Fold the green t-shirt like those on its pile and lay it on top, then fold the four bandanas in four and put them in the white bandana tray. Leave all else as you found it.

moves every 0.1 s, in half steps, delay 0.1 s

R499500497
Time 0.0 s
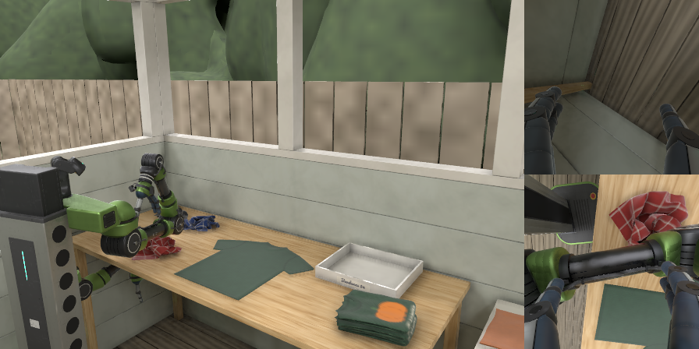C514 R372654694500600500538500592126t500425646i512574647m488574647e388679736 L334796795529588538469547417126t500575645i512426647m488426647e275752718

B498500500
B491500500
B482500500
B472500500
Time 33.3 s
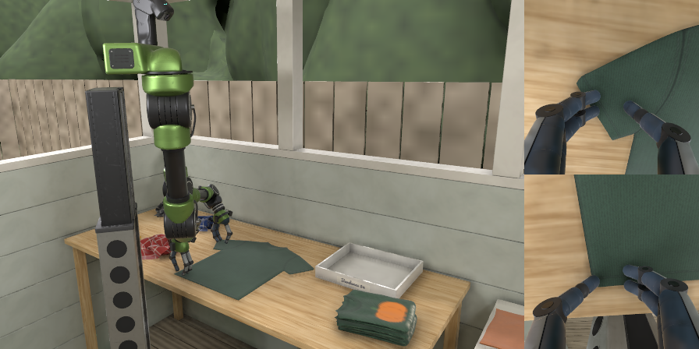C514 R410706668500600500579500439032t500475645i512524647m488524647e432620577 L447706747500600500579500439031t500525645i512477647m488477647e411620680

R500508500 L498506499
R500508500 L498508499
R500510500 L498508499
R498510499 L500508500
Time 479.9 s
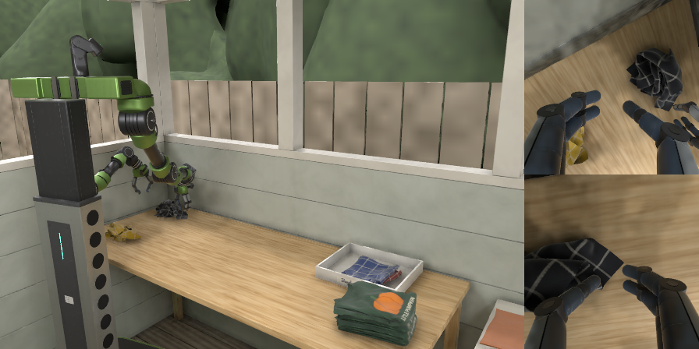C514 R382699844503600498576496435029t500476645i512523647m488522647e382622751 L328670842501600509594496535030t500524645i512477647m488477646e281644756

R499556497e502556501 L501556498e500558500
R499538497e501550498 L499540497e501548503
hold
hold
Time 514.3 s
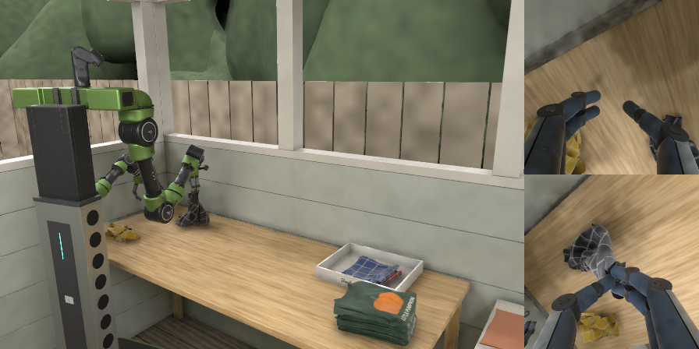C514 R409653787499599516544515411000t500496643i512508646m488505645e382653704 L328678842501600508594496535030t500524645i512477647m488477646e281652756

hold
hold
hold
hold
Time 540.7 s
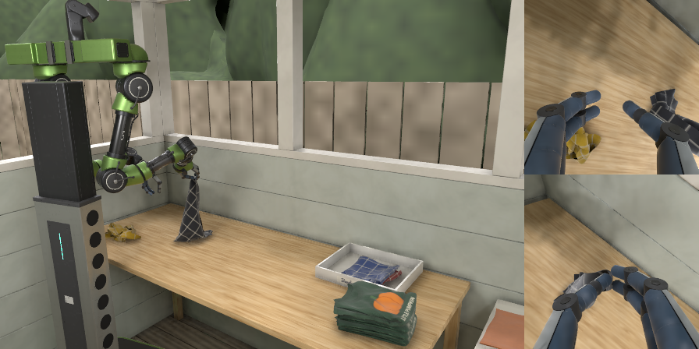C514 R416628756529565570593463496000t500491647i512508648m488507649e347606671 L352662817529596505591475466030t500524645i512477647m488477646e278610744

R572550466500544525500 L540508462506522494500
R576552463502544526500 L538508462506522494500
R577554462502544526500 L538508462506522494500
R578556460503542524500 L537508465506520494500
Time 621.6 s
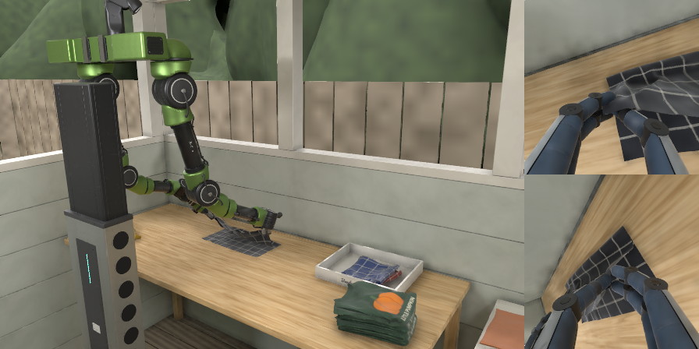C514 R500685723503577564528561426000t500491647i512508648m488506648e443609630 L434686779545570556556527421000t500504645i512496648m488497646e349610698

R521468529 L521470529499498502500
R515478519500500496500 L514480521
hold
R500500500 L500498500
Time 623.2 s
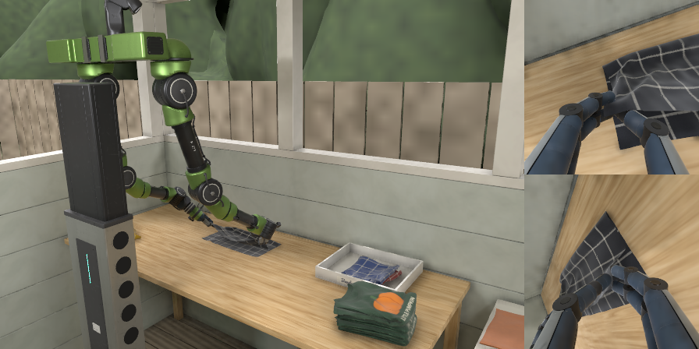C514 R495695717497577564523563426000t500491647i512508648m488506648e446608631 L428695773548568556555527421000t500504645i512496648m488497646e347610696

R477542467498500508500 L476538469499500497500
R484530475499500506500 L481530476
R488522485 L486520484
hold
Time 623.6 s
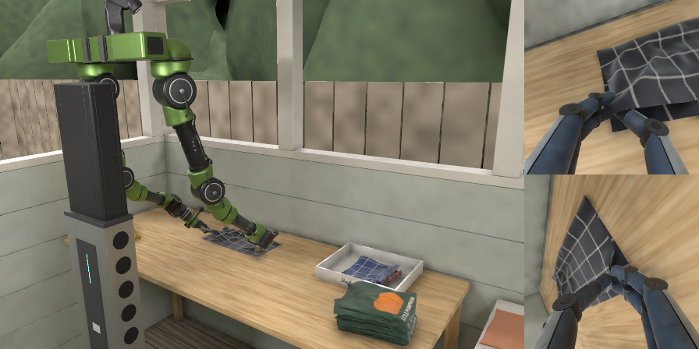C514 R491702711493577564519564425000t500491647i512508648m488506648e448608632 L424702768549567556555525421000t500504645i512496648m488497646e345611694

R496508495
hold
hold
hold
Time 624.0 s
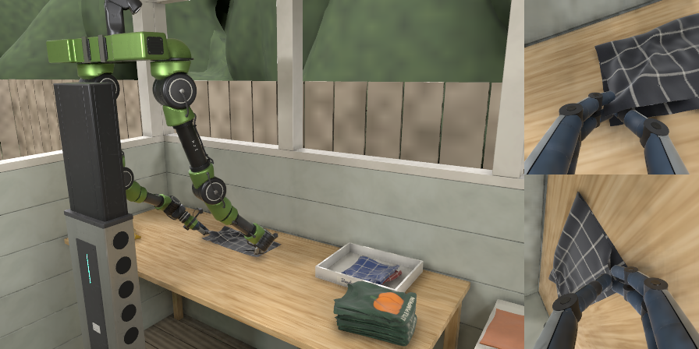C514 R490703711493577564519564425000t500491647i512508648m488506648e449607632 L424703767549567556555525421000t500504645i512496648m488497646e345611694

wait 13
R498498499t500513494i500489495m500489495 L497502501t500492496i500509495m500504498
R497498501t500506496i500495497m500496497 L496500503t500499498i500502497m500499499
R496496503t500496498i500504498m500506498 L495500504t500509500i500491499m500490501
R498496504t500490498i500510498m500512498 L495498504t500515501i500489499m500486501
R498496504t500489499i500511499m500513499 L495498504t500515501i500487499
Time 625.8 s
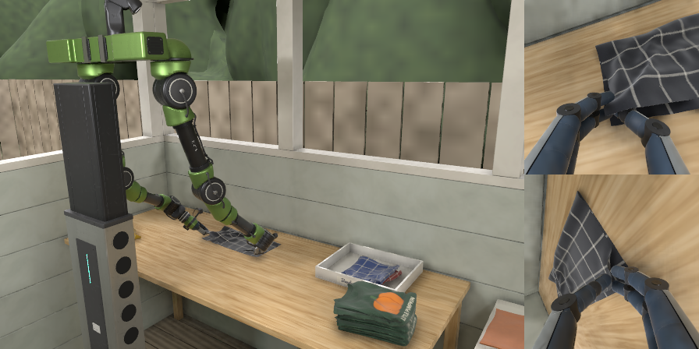C514 R490703711493577564519564425000t500491646i512508647m488507647e448608632 L423703767549567556555525421000t500505644i512494647m488494645e345611694

R498496504t500492500i500508500m500508500 L494498506t500509501i500491500
R498498504t500497500i500503500 Lt500503500i500495500
R498496504 L494500506
R498498504
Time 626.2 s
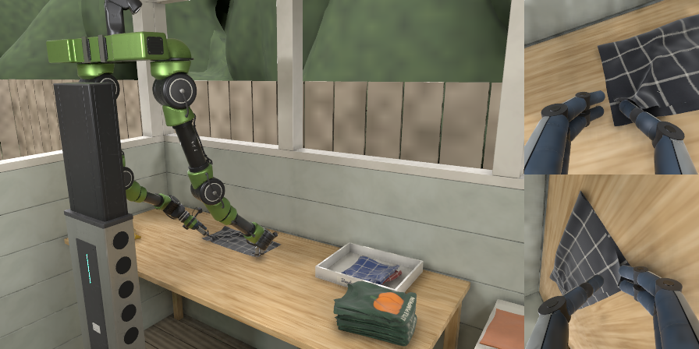C514 R490702711493577564519564425020t500481645i512518646m488518646e447608631 L423703768549567555555525421020t500519646i512482646m488482647e345611694

hold
hold
hold
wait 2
R501500485 L488500493
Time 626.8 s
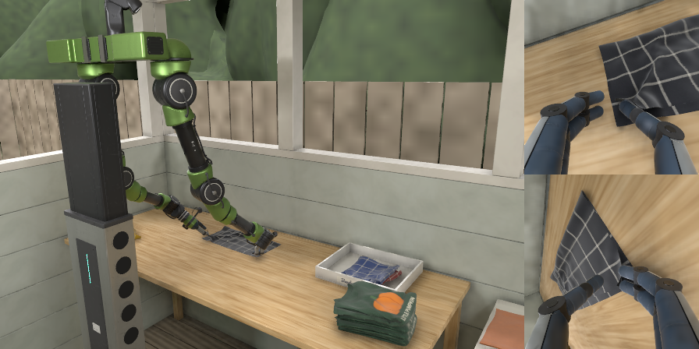C514 R490702712493577564519564425020t500481645i512518646m488518646e447608631 L422703769549567556555525421020t500519645i512482646m488482647e345611694

R503498472 L476500490
R504498459 L463500485
R504496454 L457498484
R504486450 L450490483
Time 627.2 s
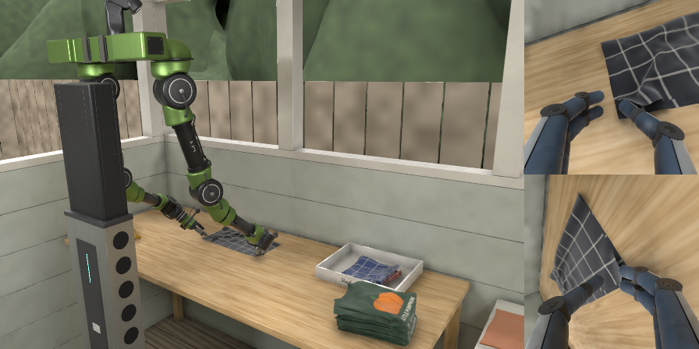C514 R490702707493577564519564425020t500481645i512518646m488518646e445609629 L418703767549567555555525421020t500519645i512482646m488482647e342611691

R507476449 L448480484
R502464454498498499500 L454470489497500501500
R499458463495496497500 L465462493495498502500
R495456475490492493500 L479460498491496504500
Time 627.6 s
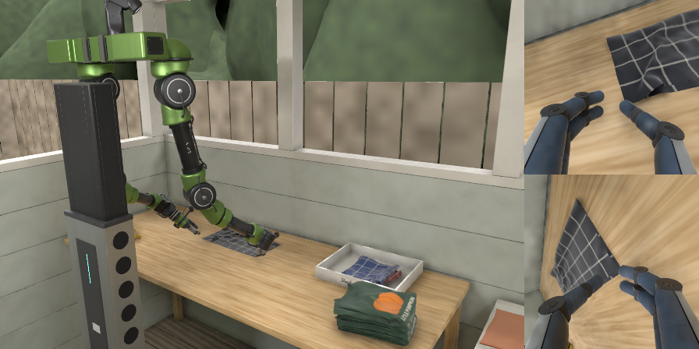C514 R491697700493577563520563425020t500481645i512518646m488518646e439610624 L411699765549568555555525420020t500519645i512482646m488482647e338611685

R493456483487488491500 L490458502486494506500
R492460489486488488500 L496460503482492509500
R493462492485486490500 L500462504482492509500
R494466494487488491500 L500464504482494509500
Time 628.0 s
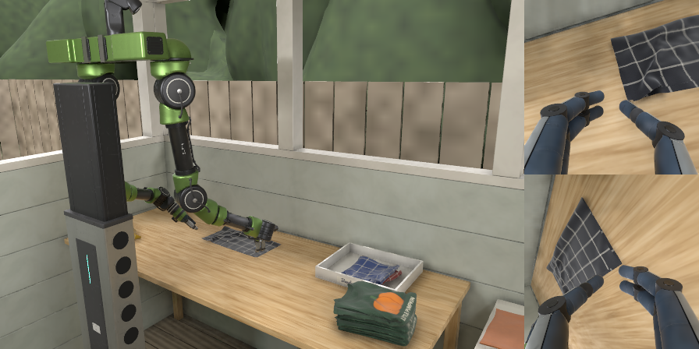C514 R490691698493581558527557423020t500481645i512518646m488518646e433611621 L410693765545573551557521420020t500519645i512482646m488482647e337611683

R496470495487488491500 L500468504485494508500
R497474496489490492500 L502470505486494506500
R498478499490492493500 L502474505488494505500
R498486499
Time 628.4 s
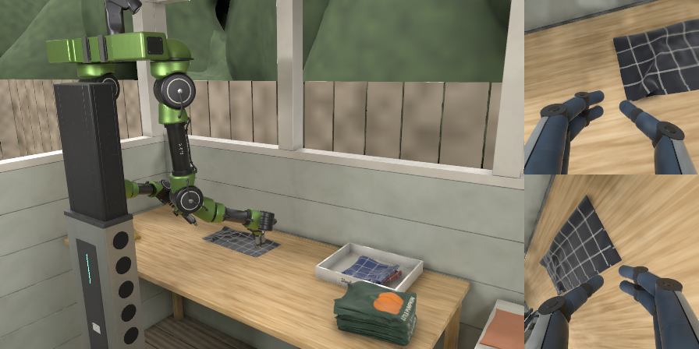C514 R490687697494585552534550421020t500481645i512518646m488518646e430611620 L410688766540579546559516421020t500519645i512482646m488482647e338611683

L502490501495498502500
R498498499498498499500
hold
L498500499
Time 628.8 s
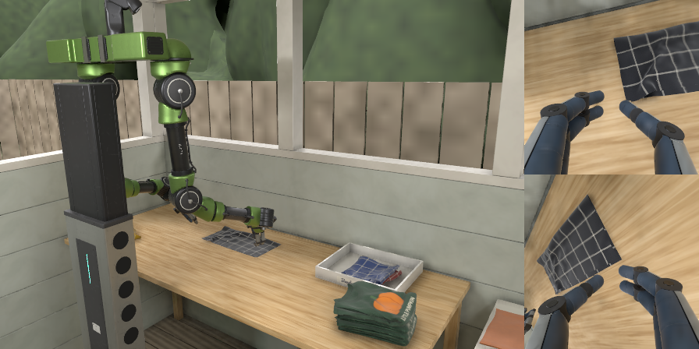C514 R490685697494587550536548420020t500481645i512518646m488518646e429611619 L410686766539581544560514421020t500519645i512482646m488482647e338611684

hold
B500500499
B502499491
B505497476
B509494459
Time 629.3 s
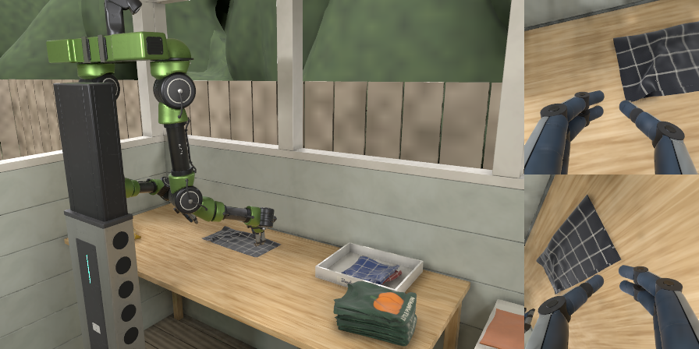C514 R491685695495587550535548420020t500481645i512518646m488518646e429611618 L412686766540581543558514420020t500519645i512482646m488482647e340611685

B512492445
B514490435
B515489430
B515490430
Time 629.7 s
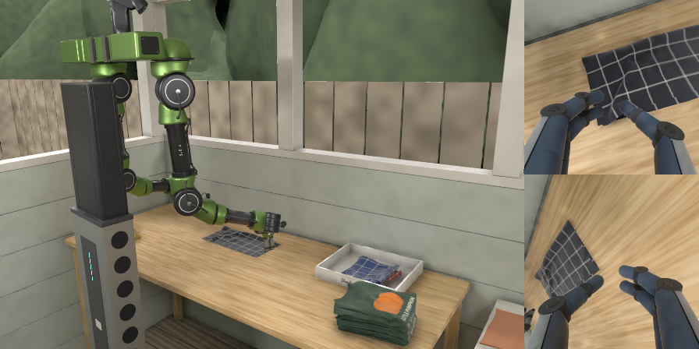C514 R505685677503587550522548415020t500481645i512518646m488518646e432611610 L439686759546581536545514412020t500519645i512482646m488482647e356611692

B514491435
B511492445
B508494459
B505497476
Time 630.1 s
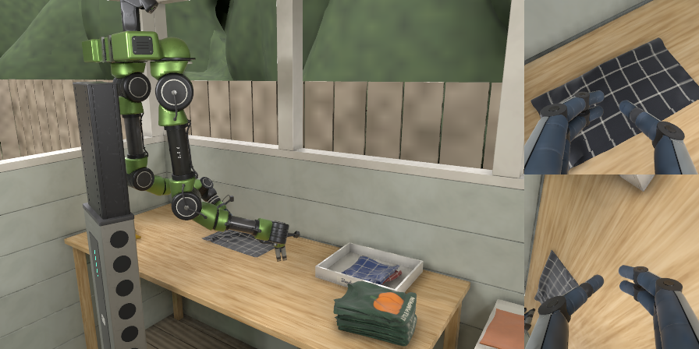C514 R516685656511587549508548413020t500481645i512518646m488518646e432611603 L464686748551581528530514406020t500519645i512482646m488482647e368611695

hold
hold
hold
hold
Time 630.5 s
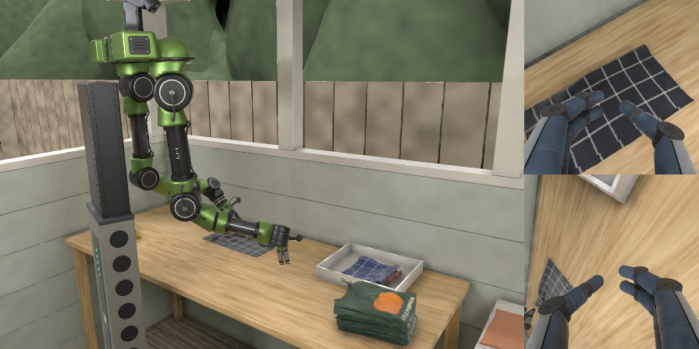C514 R518685650513587548504548412020t500481645i512518646m488518646e432611601 L470686744552581526526514404020t500519645i512482646m488482647e372611695

hold
R487500520496494498500t500496500i500504500m500504500 L503498504496496503500t500504500i500497500m500496500
R471496541494488499500t500488500i500513500m500513500 L504496509494492506500t500512500i500488500m500488500
R457494563490484497500t500484500i500516500m500516500 L507492517492488507500t500516500i500484500m500484500
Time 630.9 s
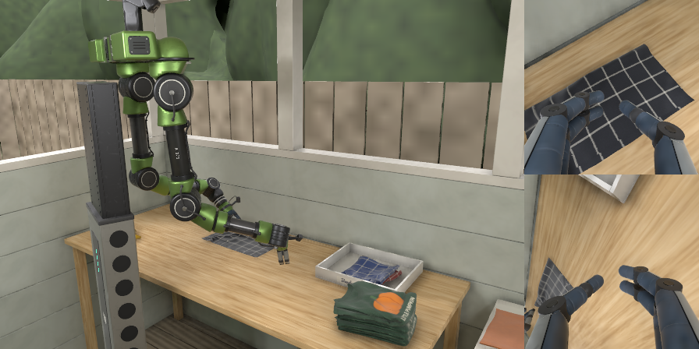C514 R517685652513587548505547412024t500479645i512520646m488520646e432611601 L470686745552581526527514405024t500521645i512480646m488480647e373611696

R452492574488482496500t500488500 L508492520491486509500i500487500
R448492581488478496500 L509490521490484510500i500493500
R445490586486476497500 L509490521489482512500
R440490593486474497500 L511488522486480513500
